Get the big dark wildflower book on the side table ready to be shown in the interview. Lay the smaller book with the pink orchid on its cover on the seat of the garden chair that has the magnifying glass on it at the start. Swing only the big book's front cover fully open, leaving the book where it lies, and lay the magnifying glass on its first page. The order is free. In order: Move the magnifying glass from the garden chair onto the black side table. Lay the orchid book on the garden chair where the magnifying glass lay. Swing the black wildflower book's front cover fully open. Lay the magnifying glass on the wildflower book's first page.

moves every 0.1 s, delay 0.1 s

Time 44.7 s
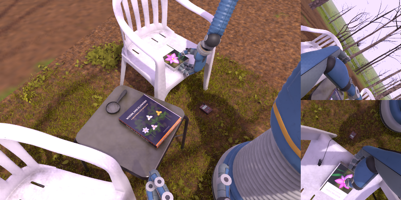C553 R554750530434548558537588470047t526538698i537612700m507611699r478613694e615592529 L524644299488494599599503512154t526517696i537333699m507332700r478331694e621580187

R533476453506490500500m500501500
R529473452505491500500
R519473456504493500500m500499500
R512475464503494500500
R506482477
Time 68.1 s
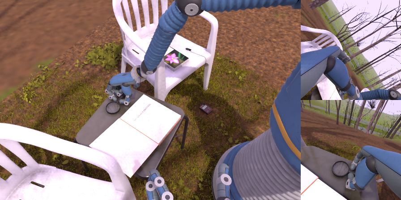C553 R451758449485596477411497545003t530553676i533594679m511570620r482565607e537598438 L524644299488494599599503512154t526517696i537333699m507332700r478331694e621580187

Ri500494500
Rt500501498i500497498m500500499
Rt501507496i501492495m500500496r500500496
Rt502513494i503488493m500499495r500500495
Rt502514494i502487493m500499495r500500495
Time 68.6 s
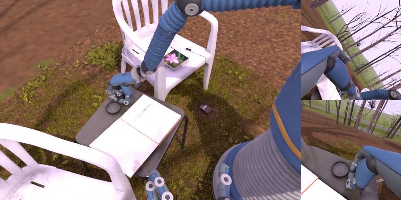C553 R451758449485596477411497545000t529555676i533591678m511570617r482565604e537598438 L524644299488494599599503512154t526517696i537333699m507332700r478331694e621580187

Rt502512495i502489495m500500495r500500495
Rt501511496i501490496m500500495r500500495
Rt502512496i502490496m500500495r500501495
Rt502512495m500500495r500501496
Rt502513495i502489495m500500495r500501496
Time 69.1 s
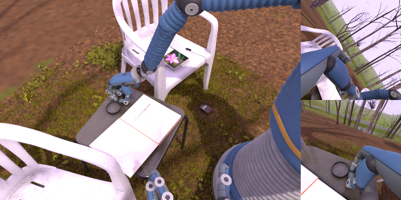C553 R451757449485596477411497545000t530556676i533590678m511570609r481566596e536598437 L524644299488494599599503512154t526517696i537333699m507332700r478331694e621580187

R501498499t502514494i502488494m500500495r500501496
R501494499
R501489499m500501497r500502498
R501483500
R501477499m500502498r500502498
